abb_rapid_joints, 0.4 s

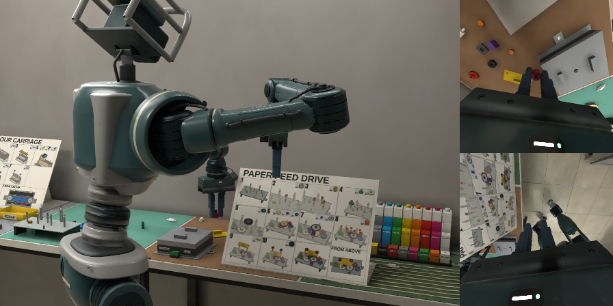R joints 104 41 -90 117 104 -93 -69, 377 -129 1115, -2 0 -100, -56 -83 1, 19. L joints 78 56 -99 108 77 -74 -42, 421 256 907, 1 0 -100, -99 11 -1, 18. Torso joints 468. Base. Camera -477 -1322 1408, 51 85 -17, 86 -51 1
T_ROB_R: MoveAbsJ [104.0,40.6,-90.4,116.7,104.3,-93.1,-69.2], vmax, fine, tool0;
T_ROB_R: g_MoveTo 18.9;
T_ROB_L: MoveAbsJ [78.3,56.2,-99.3,107.8,77.1,-74.1,-42.0], vmax, fine, tool0;
T_ROB_L: g_MoveTo 18.5;
Set_torso [468.1];
Set_base [0.0,0.0,0.0];

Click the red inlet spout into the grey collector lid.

T_ROB_R: MoveAbsJ [104.0,40.6,-90.5,116.6,104.3,-93.1,-69.3], vmax, fine, tool0;
T_ROB_L: MoveAbsJ [75.4,66.2,-103.4,126.2,68.2,-72.5,-31.4], vmax, fine, tool0;
T_ROB_L: g_MoveTo 0.0;
Set_base [0.0,-0.1,0.0];
